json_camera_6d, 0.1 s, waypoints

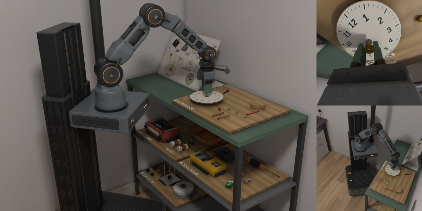R 243 -81 1926, 4 92 39, 14 38 -91, 22. Base. Camera 765, -4 -92 -39
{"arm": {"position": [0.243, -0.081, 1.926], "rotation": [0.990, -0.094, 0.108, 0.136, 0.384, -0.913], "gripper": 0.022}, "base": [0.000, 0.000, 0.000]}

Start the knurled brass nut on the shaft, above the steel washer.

{"arm": {"position": [0.243, -0.071, 1.930], "rotation": [0.990, -0.094, 0.108, 0.136, 0.383, -0.914], "gripper": 0.000}, "base": [0.000, 0.000, 0.000]}
